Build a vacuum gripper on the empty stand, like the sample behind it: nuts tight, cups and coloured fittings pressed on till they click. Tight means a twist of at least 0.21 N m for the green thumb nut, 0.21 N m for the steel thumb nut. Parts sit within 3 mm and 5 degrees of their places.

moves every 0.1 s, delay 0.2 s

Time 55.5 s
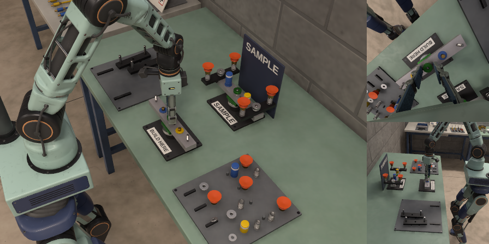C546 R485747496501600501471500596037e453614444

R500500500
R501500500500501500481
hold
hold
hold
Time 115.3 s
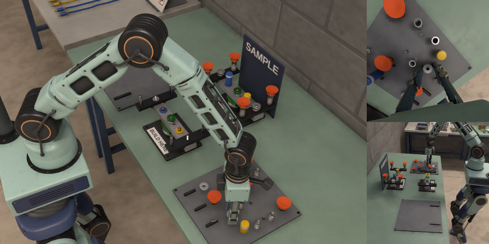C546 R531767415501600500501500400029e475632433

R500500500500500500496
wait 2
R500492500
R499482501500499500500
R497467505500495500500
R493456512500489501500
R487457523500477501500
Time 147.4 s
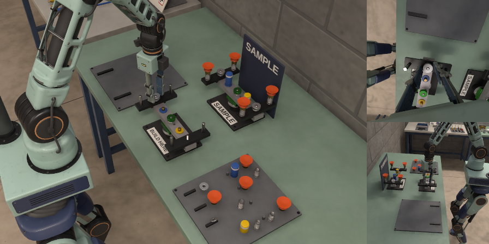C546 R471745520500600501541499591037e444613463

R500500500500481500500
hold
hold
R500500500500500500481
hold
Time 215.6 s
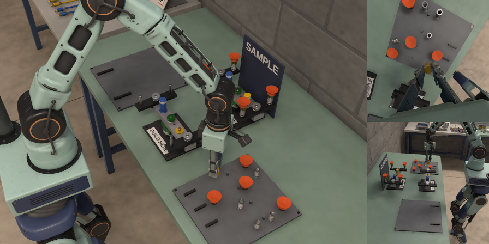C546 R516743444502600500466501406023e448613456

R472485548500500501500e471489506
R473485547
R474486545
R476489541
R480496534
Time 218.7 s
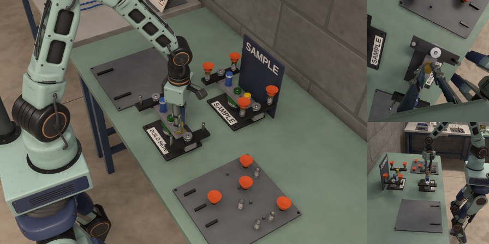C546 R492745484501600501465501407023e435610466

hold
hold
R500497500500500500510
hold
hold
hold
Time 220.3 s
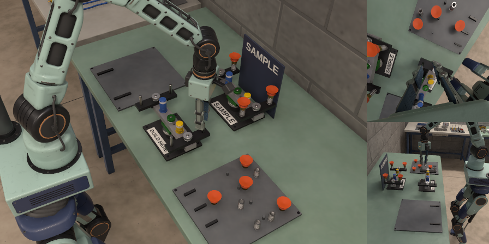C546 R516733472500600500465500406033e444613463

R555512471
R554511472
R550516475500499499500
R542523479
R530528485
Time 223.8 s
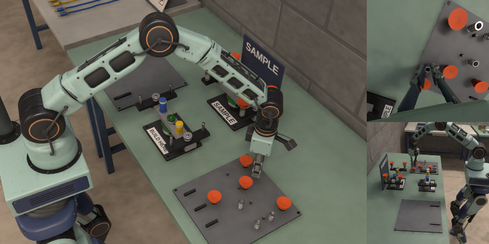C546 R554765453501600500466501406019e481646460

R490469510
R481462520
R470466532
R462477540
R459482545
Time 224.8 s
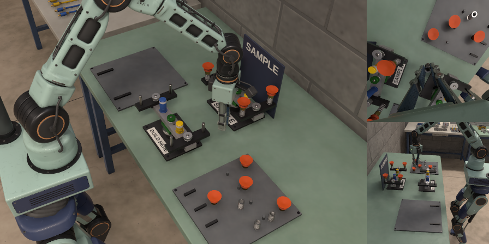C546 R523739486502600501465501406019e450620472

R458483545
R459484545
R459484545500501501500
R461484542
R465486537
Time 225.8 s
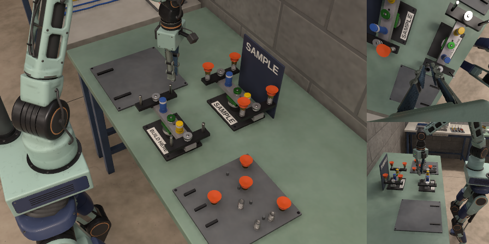C546 R484727527500600500464501407019e425613478

R500509499
R501504500
R500502500
hold
hold
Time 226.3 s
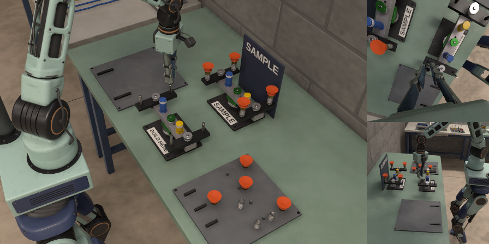C546 R484731527500600501464501407019e426614480

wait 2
R499501500
R498502501
R499503501
R500503500
R500505500
R500508500
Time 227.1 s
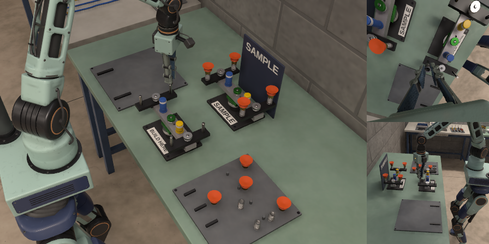C546 R483732527500600501464501407019e426614480

R500513500
R500516499
R500518499
R500517500
R500513501
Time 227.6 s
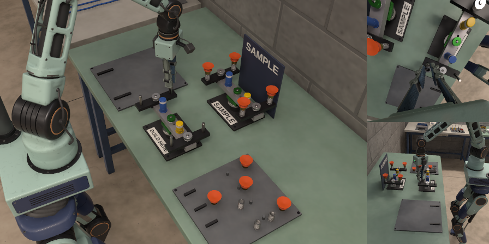C546 R483739527500600501464501407019e428616483

R500508500
hold
hold
hold
R500500500500500500510
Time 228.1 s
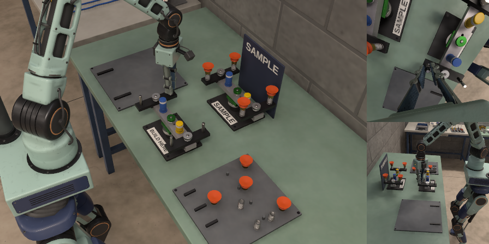C546 R483743527500600501464501407019e429618485

hold
hold
hold
R500496500
R500488499
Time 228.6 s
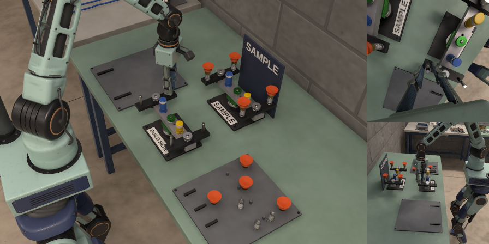C546 R483743527500600501464501407029e429618485

R503479494
R508471485500500500503
R515474472
R522486457
R526497450
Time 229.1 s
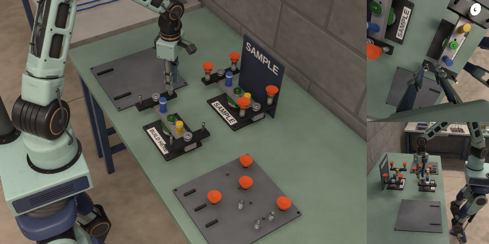C546 R488731518501600501465501407032e427613477

R528500447e511497486
R528501446
R528501446499499500500
R529501447
R528501447
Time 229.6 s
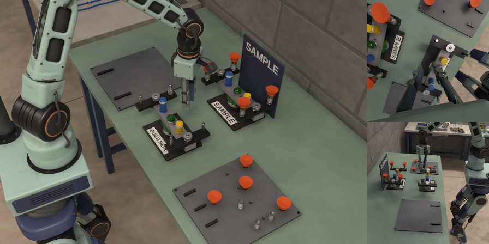C546 R502731491500600501465501406032e434611468

R527501448
R528501447
R528502447500500500500
R527501448
R528501446
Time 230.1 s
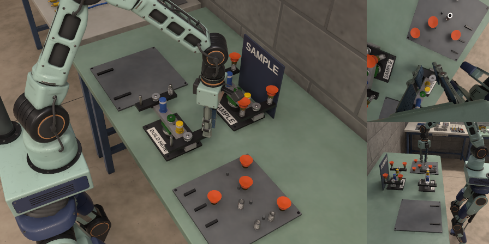C546 R518732462500600501465501406032e445613461

R528501447
R528506447
R526514450
R522525458500499499500e530521488
R516534470
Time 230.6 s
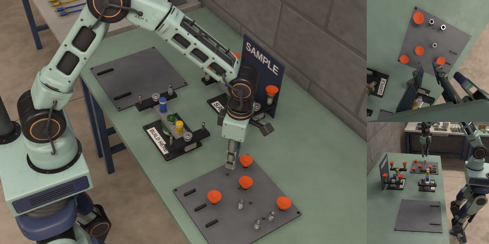C546 R533735433500600501466501406032e461620451

R510537483499500499500
R504534493
R501527498
R500519500
R500511500
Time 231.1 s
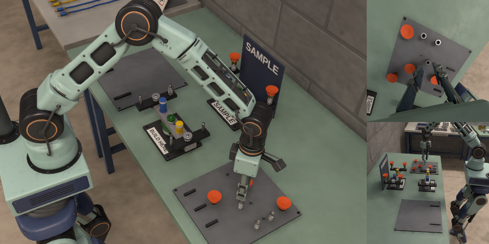C546 R539754423500600500466500406032e473631448

R499507500
hold
hold
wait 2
R500501500
hold
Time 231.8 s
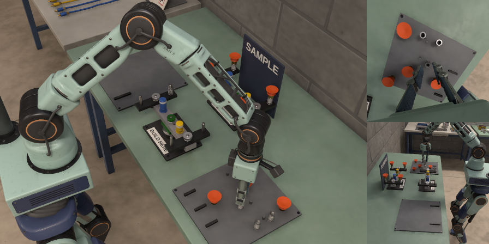C546 R538756423501600500466500406032e474632448

hold
hold
R500505500
R501511500
R501515500
R500515500
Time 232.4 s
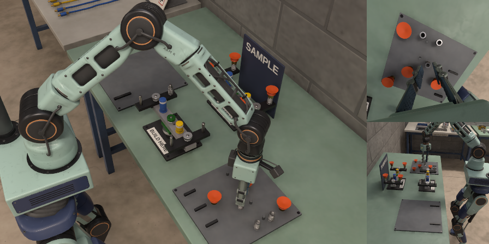C546 R538759423501600500466500406032e475633448

R500512500
R500508500
R500504499
hold
R500500500
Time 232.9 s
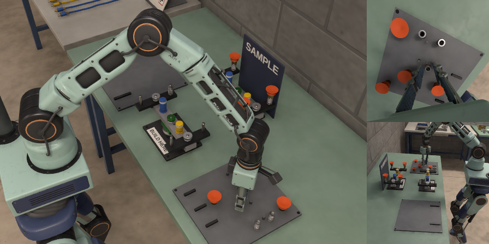C546 R539765423501600500466500406032e477636448

R500500501500500500483
hold
hold
hold
hold
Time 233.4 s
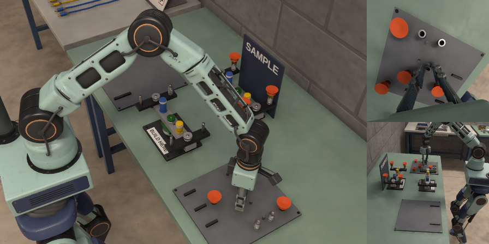C546 R538765423501600500466500406018e477636448

hold
R500492500
R499482501
R494468506
R487459514
R476462527500499500500
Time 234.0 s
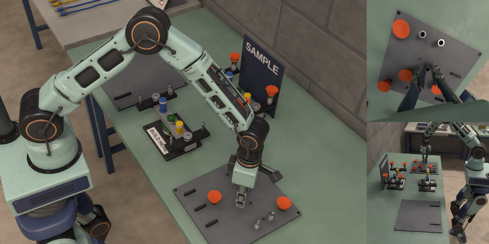C546 R538759424501600500466500406018e473631448

R467471537
R463480542499498501500
R462485543
R460487545500499502500
R460487544501499501500
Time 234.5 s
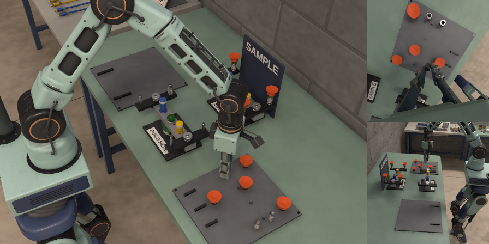C546 R522742441502600500468500405018e452615456

R461487544501498501500
R461486544
R461486544500499501500
R460486545500499501500
R461487544500499501500
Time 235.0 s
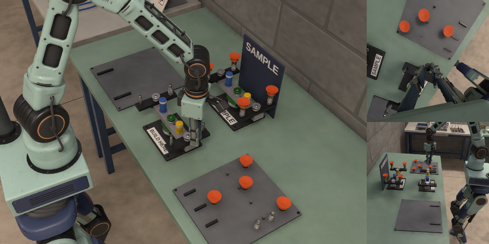C546 R498734468502600500470501404018e432606457

R461487544500499501500
R461487544500498501500
R462486544
R462487544501499501500
R463488541501499501500
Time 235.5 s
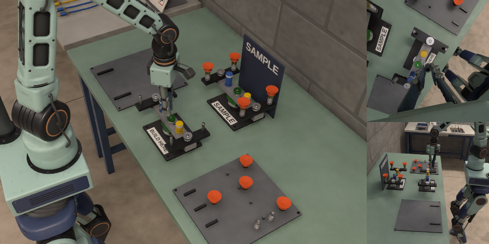C546 R478727490501600500473500404018e418602453

R467491537501499501500
R472495532
R482508522500499500500
R490518513
R495519506e501504515
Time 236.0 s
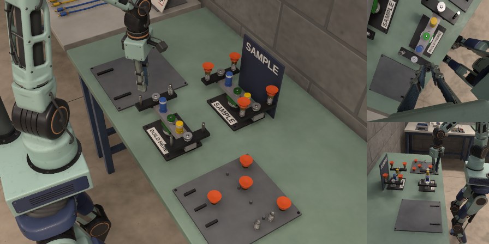C546 R459724511501600500474500403018e415602455

R498515501e500503511
R500509499501500500500
R501504500
hold
hold
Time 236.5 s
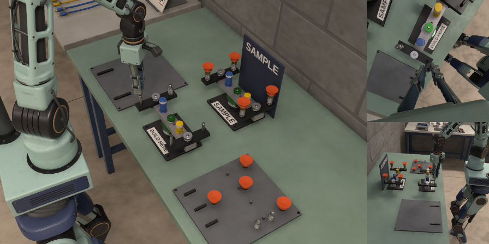C546 R458731512501600501475501403018e415604460

hold
R500501500
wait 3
R500501499
R500504499
R500507500
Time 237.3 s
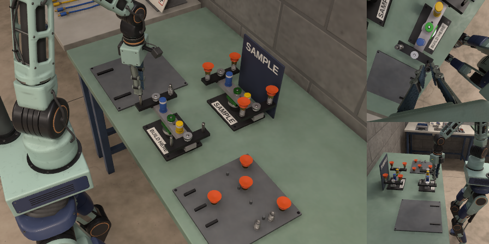C546 R458731512501600501475501403018e415604461

R500509500
R500512500
R500515500
R500518499
R500517500
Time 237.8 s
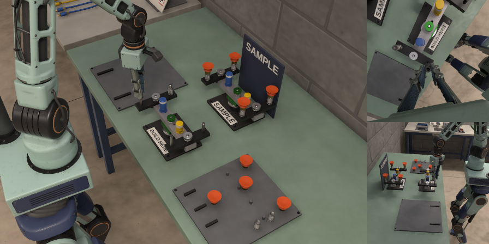C546 R458737512501600500475500403018e417605465

R500513500
R500508500
hold
hold
R500500500500500500510
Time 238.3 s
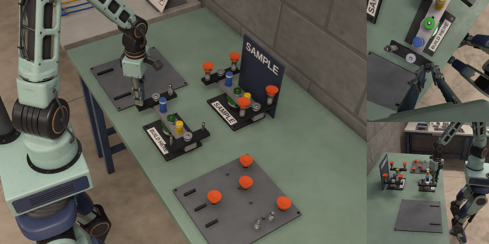C546 R458743512501600501475501403018e419607469

hold
hold
hold
R500499500
R500492499
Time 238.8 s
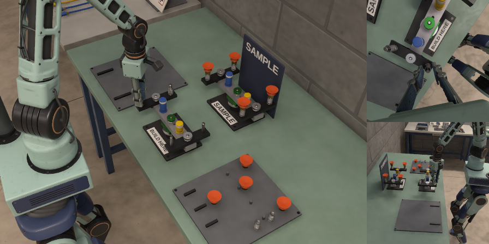C546 R458743512501600501475501403028e419607469

R502482498500500500503
R507470492500499500500
R514465483500498500500
R526475469500496500500
R535491459500495501500
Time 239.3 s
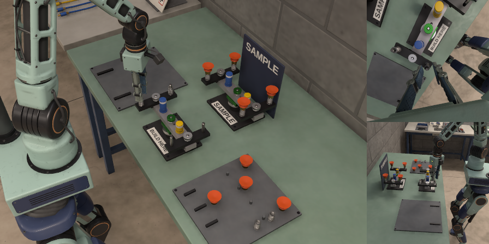C546 R463730507501600501477502403031e416603459

R539501455499495501500
R540505452499495500500
R539506452499494500500
R539507452499494500500
R541507452500495499500
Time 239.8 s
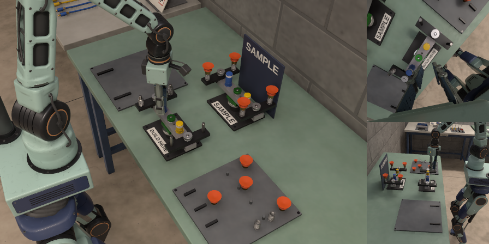C546 R482731484500600501486501401031e422603454

R540507453500495499500
R540506452499494499500
R540507453499494499500e530511503
R539507453499494499500e532513501
R539506453499495499500e534514496
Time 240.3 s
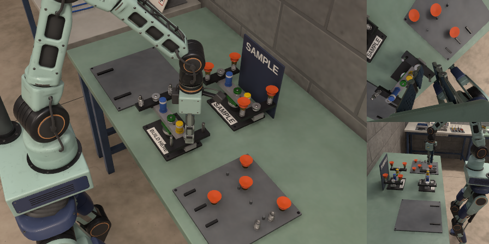C546 R505734457500600501497501400031e437608455

R540506453500495499500e535516492
R540507453500494499500
R540507453499494499500
R539506453499495499500
R540506453500495499500
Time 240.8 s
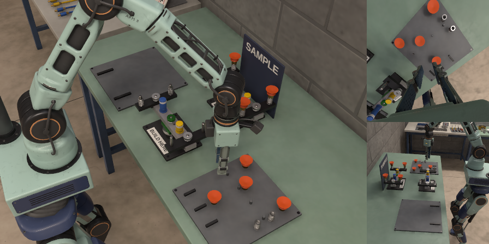C546 R527738431500600500508500400031e458618450

R539508454500495499500
R534515459500495499500
R528522467500496499500
R518527479499498499500
R508528491499499499500
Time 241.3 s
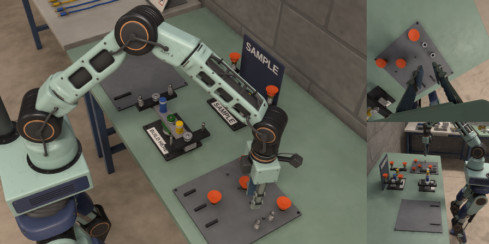C546 R547746406500600501517501401031e476633438

R502524499
R501516501
R500509501
R500503500
R500501500
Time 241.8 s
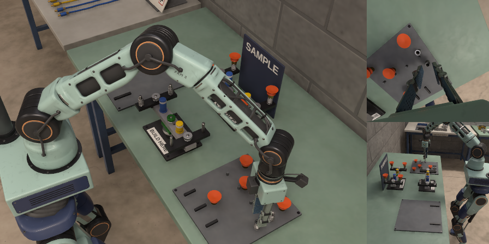C546 R549756405500600500518500402031e480639436

R500501500
R500501501
hold
hold
hold
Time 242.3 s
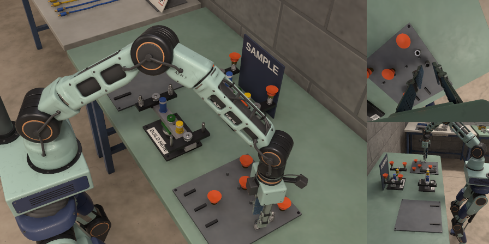C546 R549756406501600500518500402031e480640436

R500506500
R500512500
R500516501
R500515501
R500512500
R500509499
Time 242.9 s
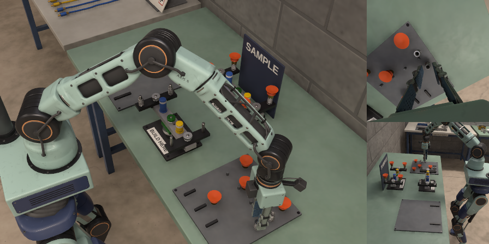C546 R549762406500600500518500402031e482643435

hold
R500500500
R500499500500500499484
R500500500
R500500500500500500500
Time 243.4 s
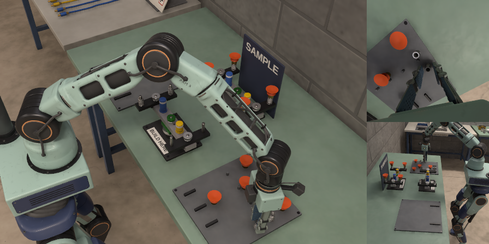C546 R549764406501600500518500402030e483643435

hold
hold
hold
R499492500500500500496
R498482503
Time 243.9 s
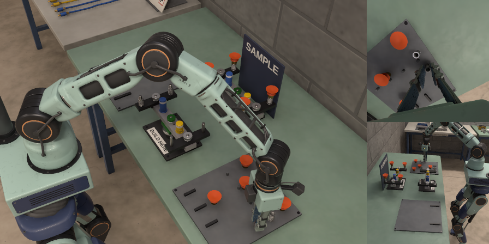C546 R549764406501600500518500402019e483643435

R493473514
R487469528e481475521
R480471541500499501500e476471528
R475475549
R474478551500499501500
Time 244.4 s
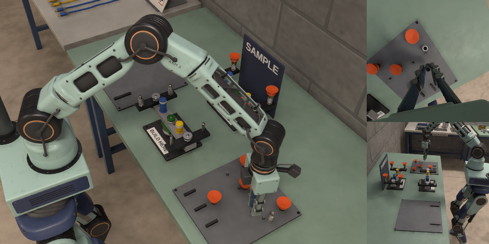C546 R543751417502600500518500402019e474632443

R474479551
R474478552
R474478552501499501500
R474479551
R474479552500499501500
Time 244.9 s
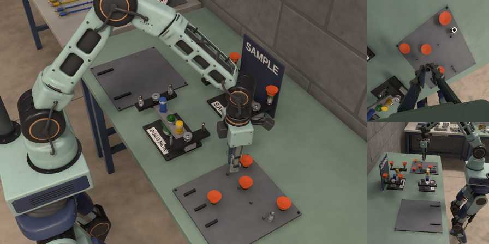C546 R528739445502600500520500402019e456618455

R475479551500499501500
R477480547
R479483540
R483486534500499501500
R488496525
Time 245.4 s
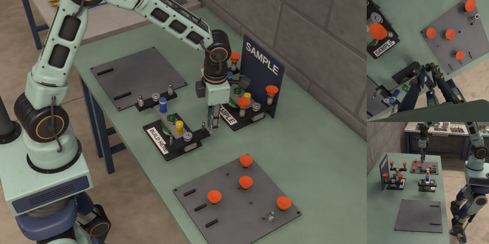C546 R514727473501600500521500402019e441610460

R492505518
R496511509
R498512503501500500500
R499509500
R500504500
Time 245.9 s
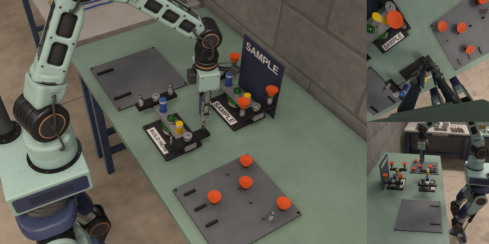C546 R511730480500600501522500402019e440611463

R500501500
hold
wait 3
R502501500
R503502501
hold
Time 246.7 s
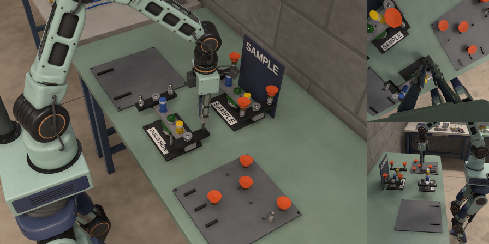C546 R511731480500600501522501402019e440611463

R500502500
R499505500500500499500
R500509500e501503506
R500512500
R500516500
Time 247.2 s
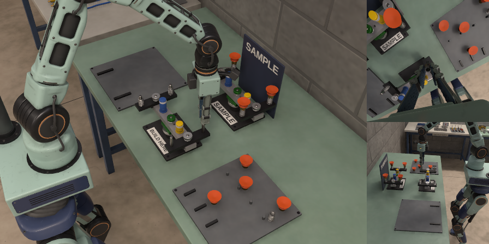C546 R511734480501600501522501402019e441612464

R500518500
R500517500
R500513500
R500508500
hold
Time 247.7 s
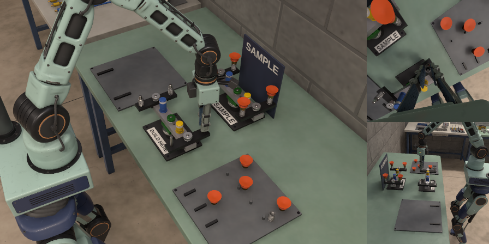C546 R511742480501600501522500402019e445615467

hold
R500500500500500500510
hold
hold
hold
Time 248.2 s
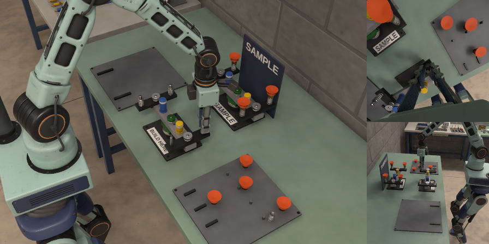C546 R511743480501600501521500402028e446615467

R500499500
R500492500
R502483498
R508475490
R515472479500502501503
